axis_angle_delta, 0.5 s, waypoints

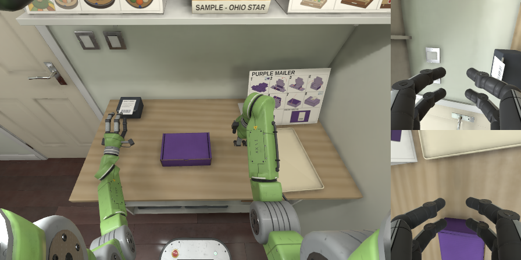R 536 -188 164, 26 0 -97, -97 0 -26, 30, tips 18 -23 146, 18 23 147, -18 23 147, -18 -23 147. L 637 356 171, 97 0 23, 23 0 -97, 30, tips 19 23 147, 18 -23 147, -18 -23 147, -18 23 146. Base. Head 0 53. Camera 107 1 779, 60 0 -80, 0 -100 0

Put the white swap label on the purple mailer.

right position: 0.0 0.0 0.0; gripper: 3.0; thumb: 0.0 -0.1 0.0; index: 0.0 0.0 0.0; middle: 0.0 0.0 0.0; ring: 0.0 0.0 0.0
left position: 6.9 2.9 -6.1; rotation: 0.01 1.00 0.04 9.3; gripper: 3.0; thumb: 0.0 0.0 0.0; index: 0.0 0.0 0.0; middle: 0.0 0.0 0.0; ring: 0.0 0.1 0.0
base: 0.0 0.0 0.0
